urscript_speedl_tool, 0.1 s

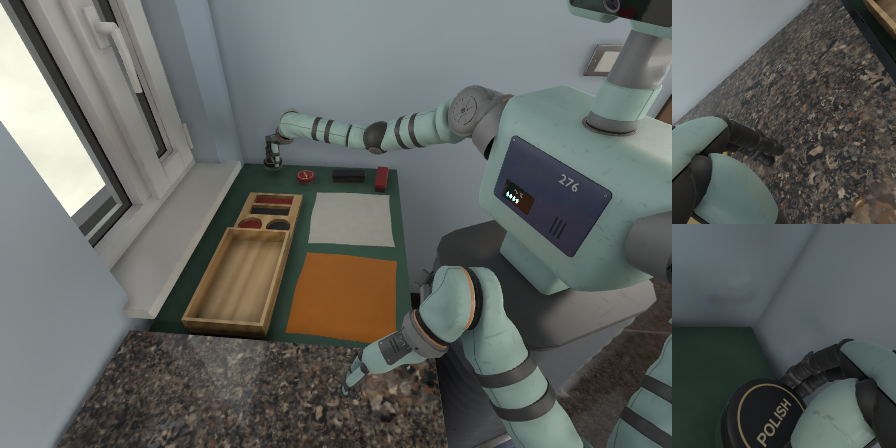R -233 604 1032, -18 98 -11, -50 0 86, 59, tips 13 1 105, 17 74 105, 3 73 105. L 63 508 216, 0 100 0, 95 0 33, 81, tips 13 10 103, 18 -89 104, 3 -90 105. Base. Camera 663, 0 66 75, 100 0 0

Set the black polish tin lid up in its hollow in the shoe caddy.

speedl(in_tool([0.078, -0.161, -0.061, 0.02, 0.00, -0.13]), a=5) # right
rq_move(114) # right
set_thumb([0.000, 0.000, 0.000]) # right
set_index([0.000, 0.000, 0.000]) # right
set_middle([0.000, 0.000, 0.000]) # right
speedl(in_tool([0.000, 0.000, 0.000, 0.00, 0.00, 0.00]), a=5) # left
rq_move(0) # left
set_thumb([0.000, 0.000, 0.000]) # left
set_index([0.000, 0.000, 0.000]) # left
set_middle([0.000, 0.000, 0.000]) # left
set_base([0.000, 0.000, 0.00])
